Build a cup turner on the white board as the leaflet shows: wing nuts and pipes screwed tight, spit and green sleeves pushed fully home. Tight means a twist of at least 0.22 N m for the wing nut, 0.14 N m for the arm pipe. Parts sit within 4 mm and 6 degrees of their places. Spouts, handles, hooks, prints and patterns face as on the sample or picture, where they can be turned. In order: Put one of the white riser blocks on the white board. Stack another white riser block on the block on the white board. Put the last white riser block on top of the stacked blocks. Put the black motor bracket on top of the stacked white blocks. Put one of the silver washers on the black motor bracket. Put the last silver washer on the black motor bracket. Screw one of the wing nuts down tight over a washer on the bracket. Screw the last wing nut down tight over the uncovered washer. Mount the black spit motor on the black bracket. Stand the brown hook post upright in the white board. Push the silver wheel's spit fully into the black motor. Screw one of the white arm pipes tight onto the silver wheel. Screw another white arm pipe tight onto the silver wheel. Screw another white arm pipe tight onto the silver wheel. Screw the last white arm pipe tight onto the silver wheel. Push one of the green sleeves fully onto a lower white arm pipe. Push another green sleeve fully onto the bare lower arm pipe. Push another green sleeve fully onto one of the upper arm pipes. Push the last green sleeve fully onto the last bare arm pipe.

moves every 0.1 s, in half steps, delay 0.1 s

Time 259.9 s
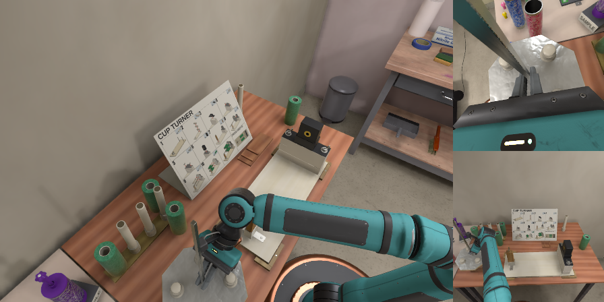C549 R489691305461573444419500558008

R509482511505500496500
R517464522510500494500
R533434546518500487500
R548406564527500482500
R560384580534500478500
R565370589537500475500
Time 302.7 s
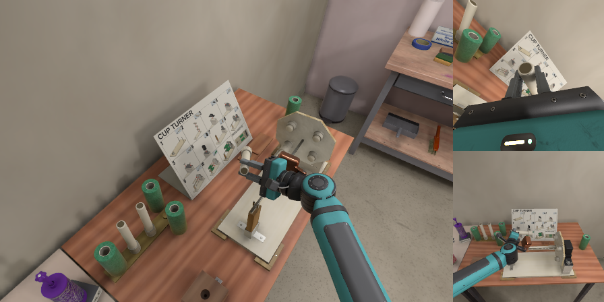C549 R519663380422523559509412546026

R651536466549546449500
R639550471540544449500
R622566481531540454500
R592590496522530465500
R567612510513520475500
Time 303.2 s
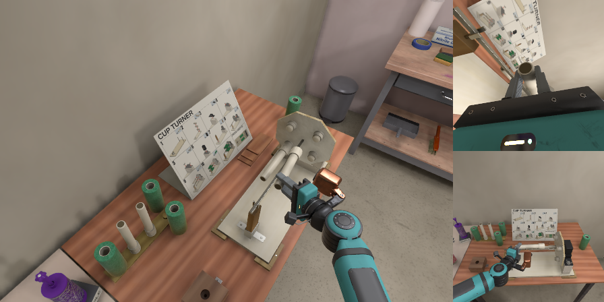C549 R546672375451522584488402518026

R547624523507512483500
R535624531502508490500
R529600533
R528572532502504496500
R524540527
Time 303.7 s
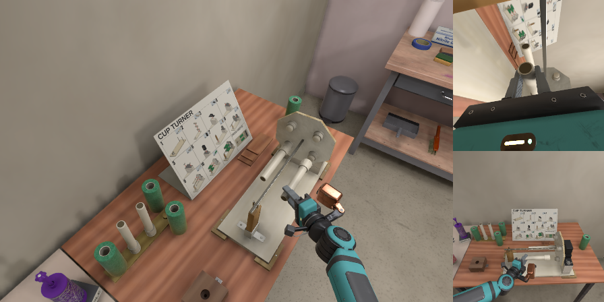C549 R555695380459523588480403516026

R519516521
hold
hold
hold
hold
R503496500
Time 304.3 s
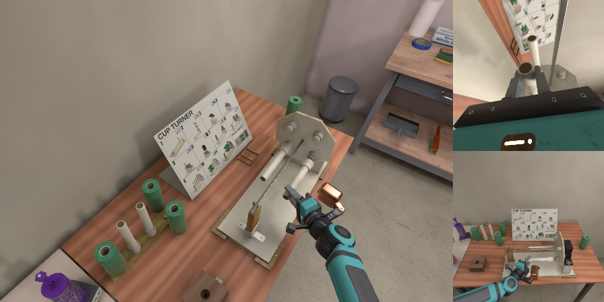C549 R558699384461523589479403515026

R505496503
R509496508
R511498512501498502500
R513498515
R513498515
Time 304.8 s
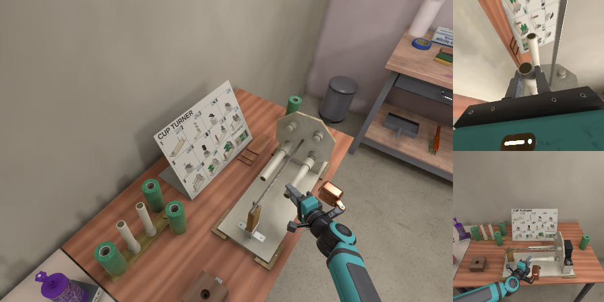C549 R559699385460523589479403515026

R513496515
R511496512
R509496511
hold
R505496503
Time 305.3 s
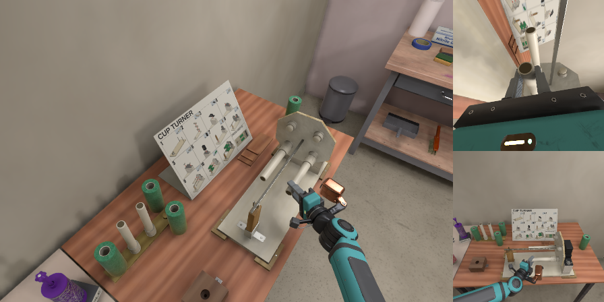C549 R561699388459522589479403515026

hold
hold
R501496502504502505500
R500498503509502511500
R498498504518500524500
R497500505526500536500
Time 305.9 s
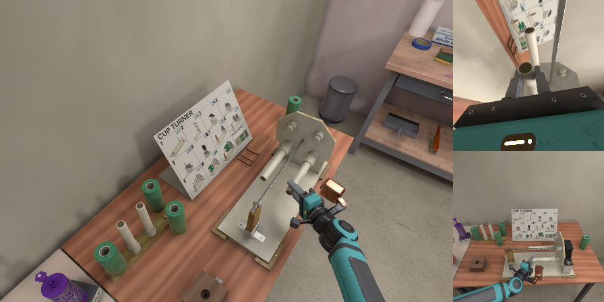C549 R561699388459519589482402512026

R497500505530500543500
R497500505531502544500
R500498506526502538500
R501498504519502528515
R503498503510502518500
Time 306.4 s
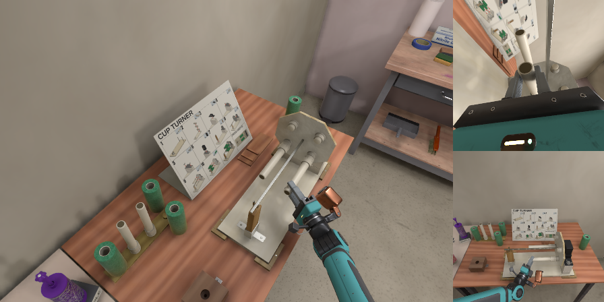C549 R560699389457490590509401493026

hold
hold
R499496498500498500500
R496498514498484491500
R491502532493470483500
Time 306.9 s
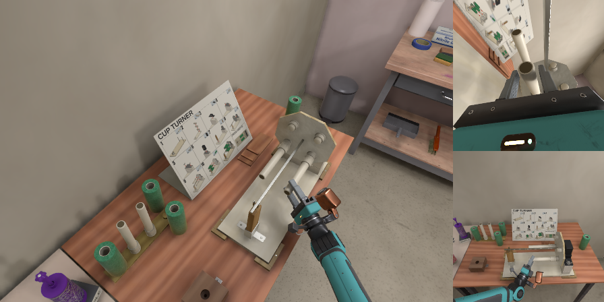C549 R560699390458485590514401490041

R483504547489460475500
R478510551486458475500
R481514536488470481500
R492518515494482490500
R513514491
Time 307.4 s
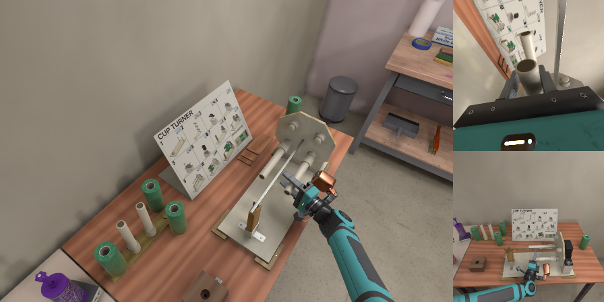C549 R556701399437499578501400499041

R533506477
R547504469
R553502467
R541496474
R521488487
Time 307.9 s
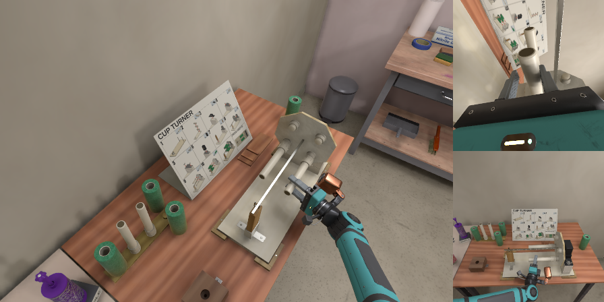C549 R561702395435500576500400500042

R479488513
R444490533
R443502535
R465510520
R505512496
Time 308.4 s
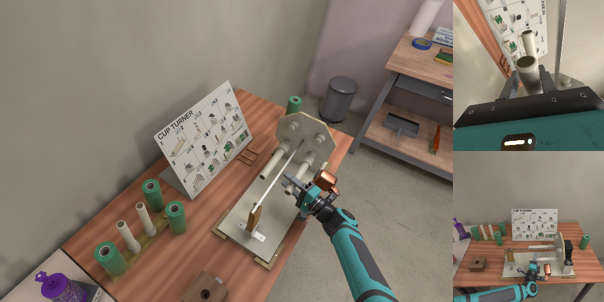C549 R557701399436500576500400500041

R531506478
R547504466
R552502465
R541494471
R519488486
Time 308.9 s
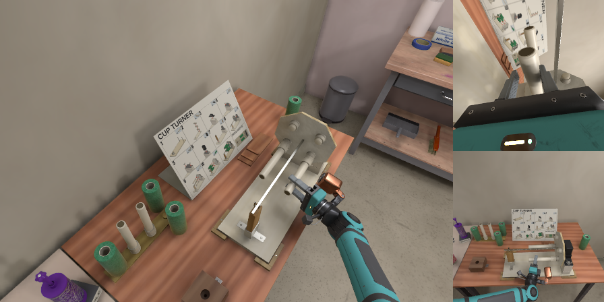C549 R561702395436500577500400500043

R478488511
R446492532
R444502533
R466510519
R505510496
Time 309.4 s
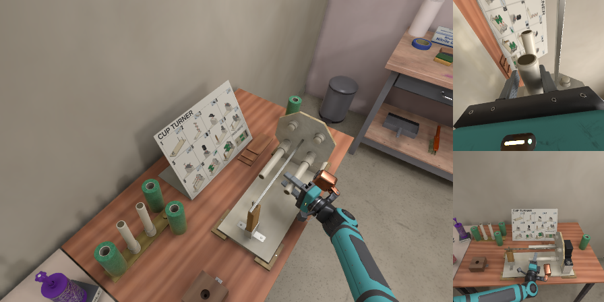C549 R557701398436500577500400500041

R530506479
R547504469
R552502465
R541494471
R519488486
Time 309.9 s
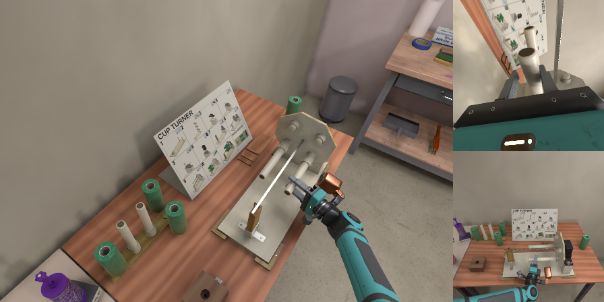C549 R562702395436500576500400500042

R479488513
R446492532
R444502533
R466510519
R505510496
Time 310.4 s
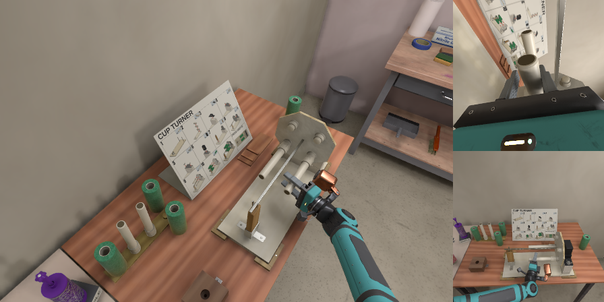C549 R557701399436500577500400500041

R531506478
R546504467
R553502464
R541494471
R519488486
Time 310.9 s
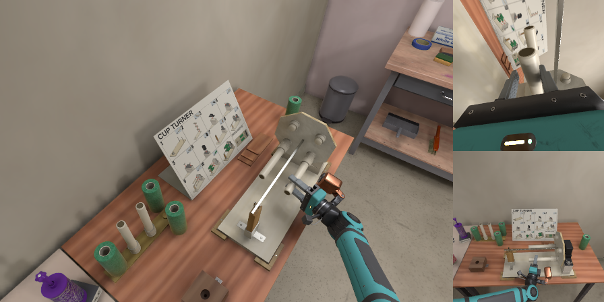C549 R561702396436500577500400500042

R478488511
R446492532
R444502533
R466510519
R505510496
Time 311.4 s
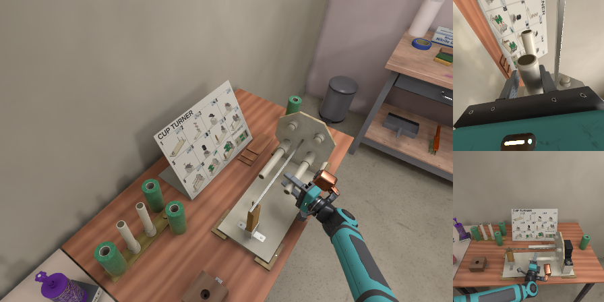C549 R557701399436500577500400500041

R531506478
R547504469
R552502465
R541494471
R521488484
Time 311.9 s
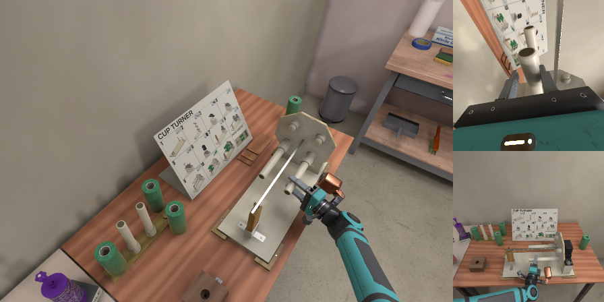C549 R562702395436500576500400500042

R480488510
R446492532
R444502533
R466510519
R505510496
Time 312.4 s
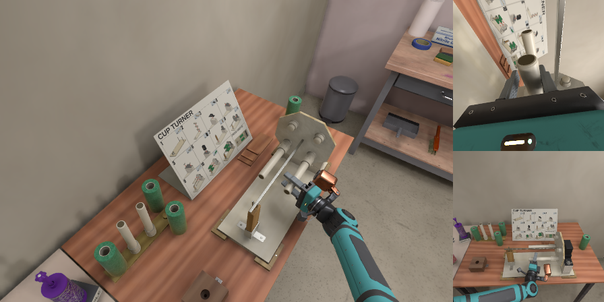C549 R557701398436500577500400500041

R530506479
R547504469
R552504465
R541504471
hold
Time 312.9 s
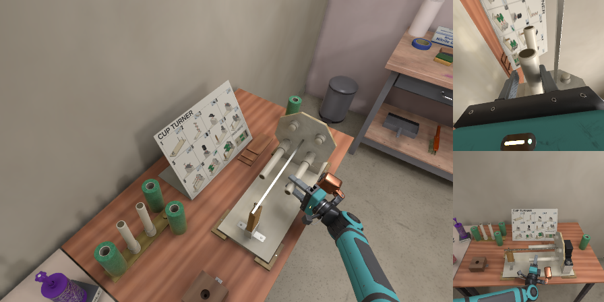C549 R561702396436500577500400500043

hold
hold
R508504493
hold
R508500493
R506492495
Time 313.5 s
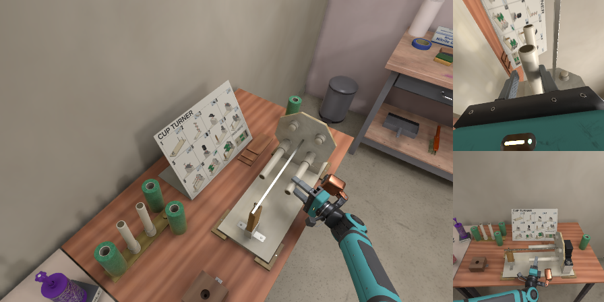C549 R564702394436499577500400499043

R502488496492500491500
R497490497482500476500
R492492499474500462500
R489494499469500453500
R494496500471502459460
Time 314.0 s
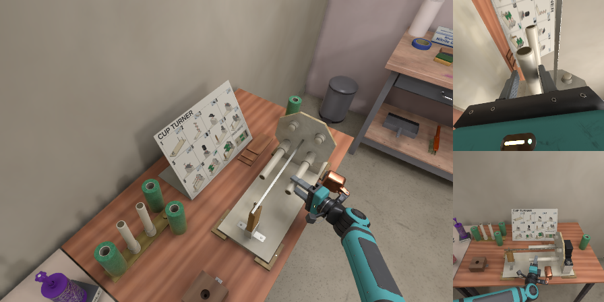C549 R563701394436515576487401509041

R499496498481502472500
hold
hold
R502498499503500503500
R500496500509500513500
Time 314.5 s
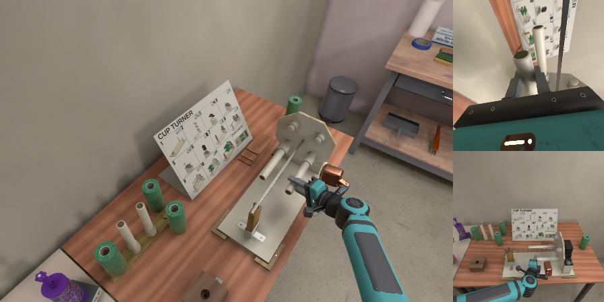C549 R562701394440533573473406520026

R499494498519500528500
R499490498531500544500
R499486498540500558500
R502484499544500565500
R503484497547500568500
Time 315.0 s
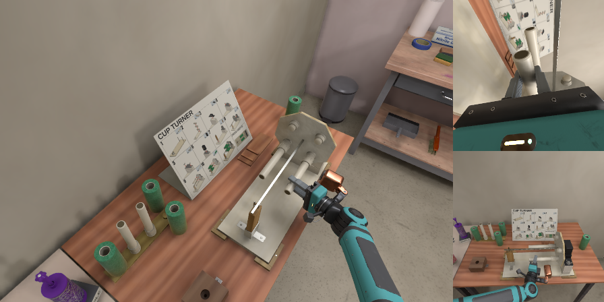C549 R561700395436511576491401506026

R506484498548502570500
R507486496544502562500
R509488495539502554500
R507490496527500537500
R505494496517500522500
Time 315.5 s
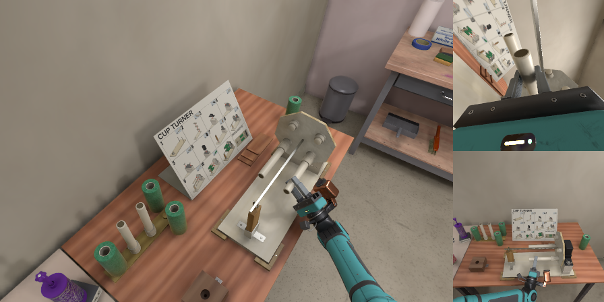C549 R562698394443459572535409476026

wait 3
R502494499
hold
hold
R502494499503500503515
hold
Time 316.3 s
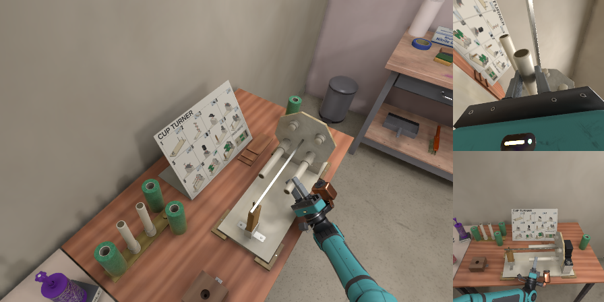C549 R562698394446453570540413472025

hold
hold
hold
hold
R506502489
R514508480
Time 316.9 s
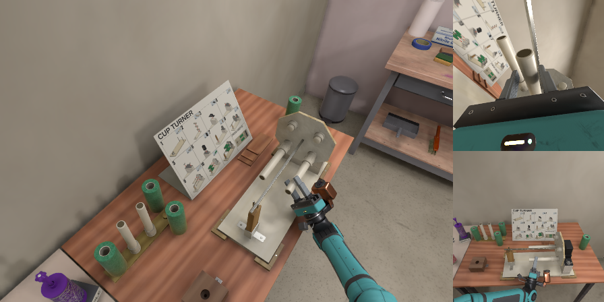C549 R562698394447452569541414471040

R524518460499498498500
R527520439496496498500
R514508416489490494500
R494486396479484489500
R467460377470476484500
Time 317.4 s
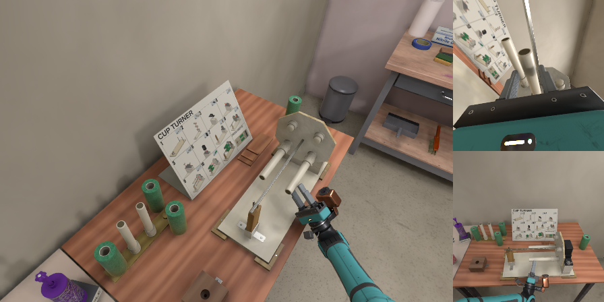C549 R566701386445454569541413474040

R448442365462472481506
R437432359456470477500
R432430360455470476500
R422434369453472474500
R408440386453474474500
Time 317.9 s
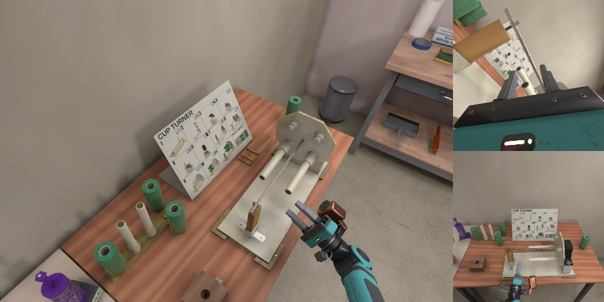C549 R556691361428478566532405504046

R384448410452476473500
R362456435451476474500
R349462452451478474500
R339466463449478473500
R338466467451480471500
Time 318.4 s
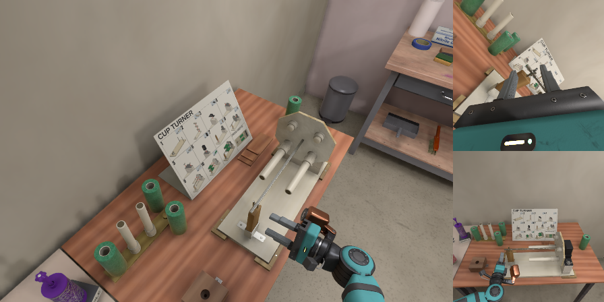C549 R535682344417509555514408536046

R335466467451482471500
R336466468452484470500
R336468471451486469500
R338476485451486469500
R341486501451486469500
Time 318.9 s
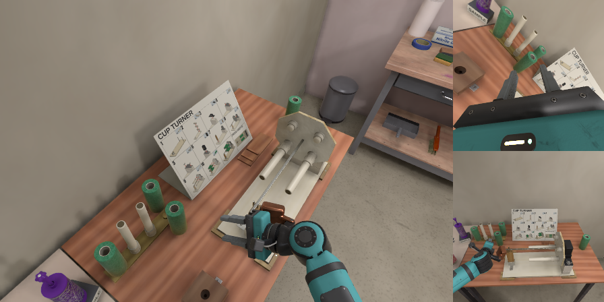C549 R503675338417542536491424565046

R344500528451488466500
R349514550451490466500
R353522569453490464500
R356526576454492463500
R362526576456492462500
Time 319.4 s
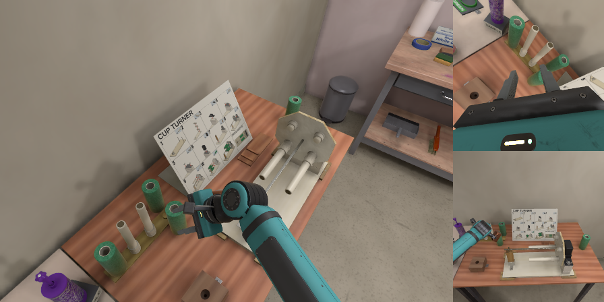C549 R469674343429570510470458585046

R368524574457494463500
R384522565462496466500
R403518553469496471500
R433510535479498479500
R458504521487498488500
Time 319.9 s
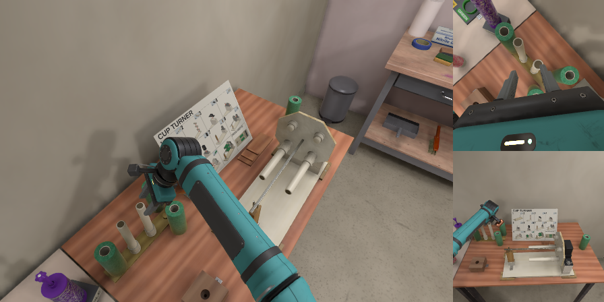C549 R444680358449585485460492591046

R480500510
hold
hold
hold
hold
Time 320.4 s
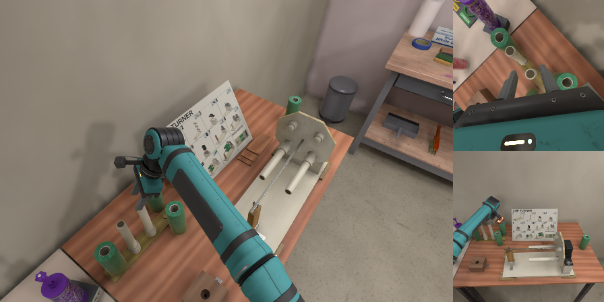C549 R438680361454587480459500591046

hold
R500508497
R500520497
R500544497
R500564497
R502572496
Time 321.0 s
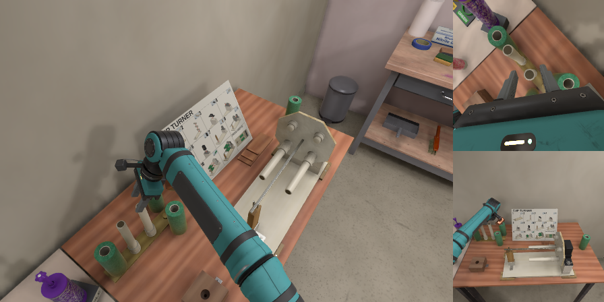C549 R438685361454586480459500591046

R502568496
R502550496
R503532497
hold
hold
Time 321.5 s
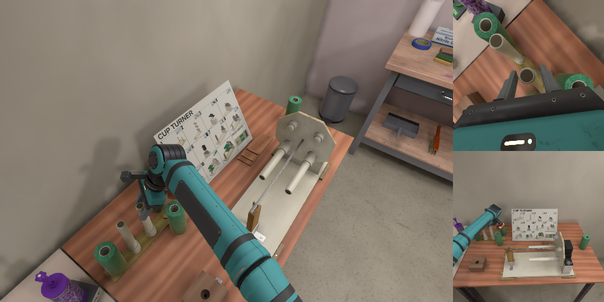C549 R438697361454586480459500591046

hold
R500498497500500500460
R500498497500500500460
R500498497500500500466
hold
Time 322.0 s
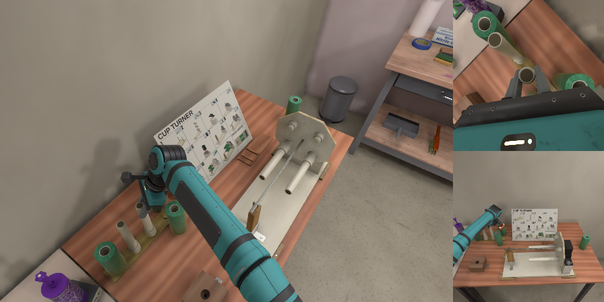C549 R438697361454586480459500591026

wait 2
R500490497
R500482497
R502466496
R503452497
R503442497
R502442499
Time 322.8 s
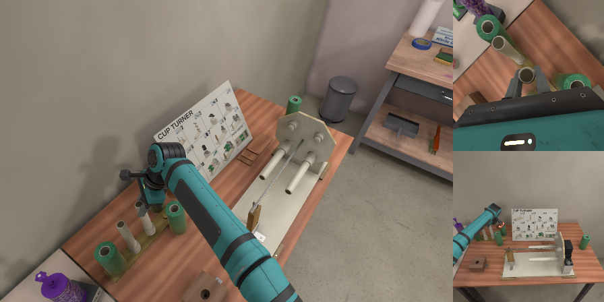C549 R438693360454586480459500591026

R502450499
R500464497
R502478496
hold
hold
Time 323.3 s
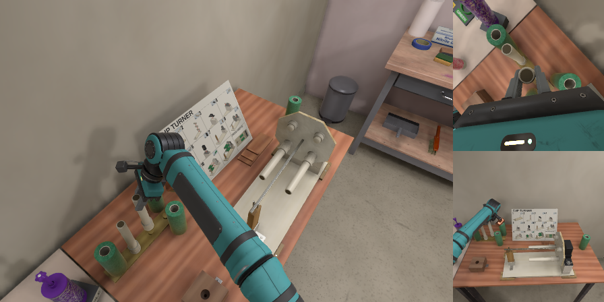C549 R438685361454586480459500591026

R502494499
hold
R502496499
hold
R500494497
R500480497
R502460496
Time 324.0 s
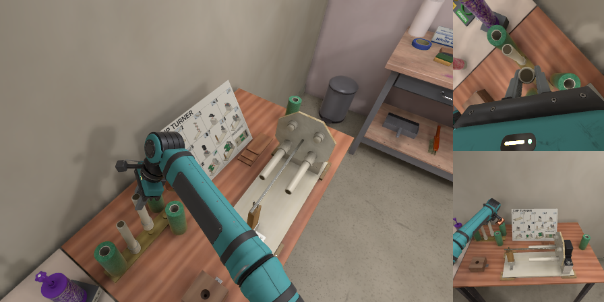C549 R438684361454586479459500591026

R503426497
R503394497
R508370501503498497500
R520366504506494492500
R550386512517486480500
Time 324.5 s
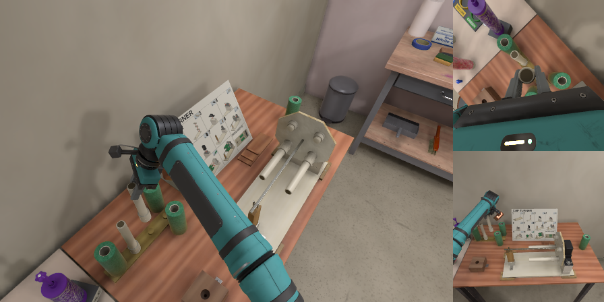C549 R438670361455587480459500591026

R584414522528476468500
R622450536540466452500
R651476548549456438500
R672490553550450427500
R679494555546448419500
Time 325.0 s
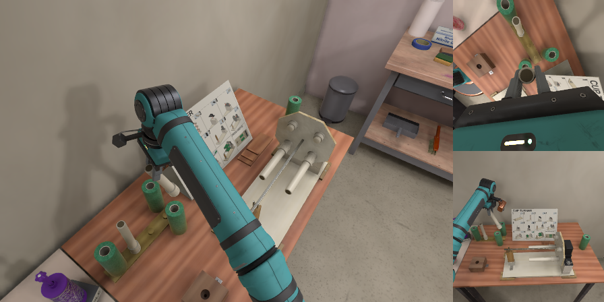C549 R455655366478597492443494582026

R683492557541448413500
R682492558535448410500
R681492557530450407500
R675496554524454407500
R667514550519460409500
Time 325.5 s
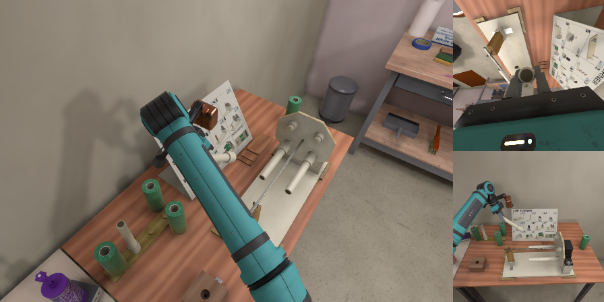C549 R493654379537590524419518555026

R657534548514464413500
R646558545511470418500
R636576540506474422500
R627582538504480429500
R615580537500484436500
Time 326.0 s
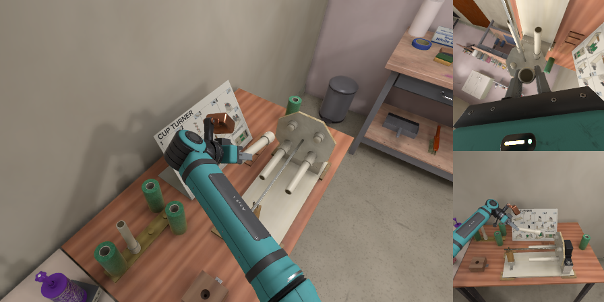C549 R523663389572555543430558541026

R597564537499488450500
R574548536500492463500
R551526527
R530512519
R516502510500498497500
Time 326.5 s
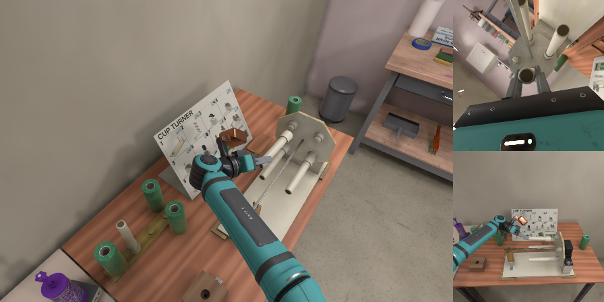C549 R539674397581533548447576537026

hold
hold
hold
R503498503
R505498506502500499500
R509496513
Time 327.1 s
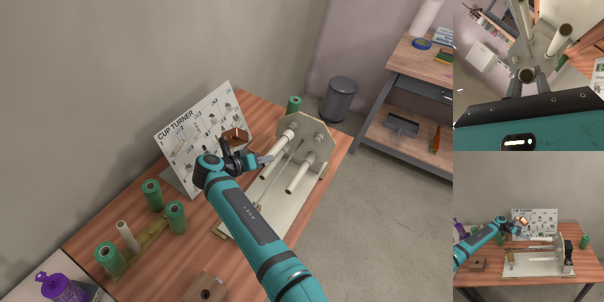C549 R541674398581533548447577537026

R512496516
R515496517
R515496517
R513496512
R511496509
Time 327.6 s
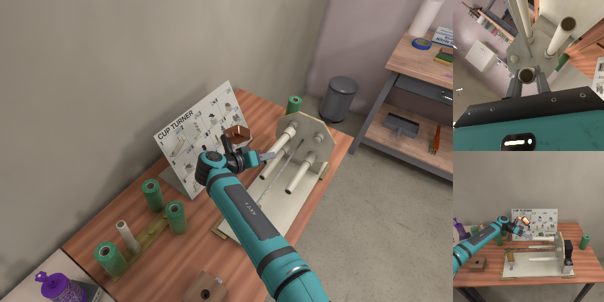C549 R542674401581532548448577537026

hold
hold
hold
hold
R507500502
R504500499
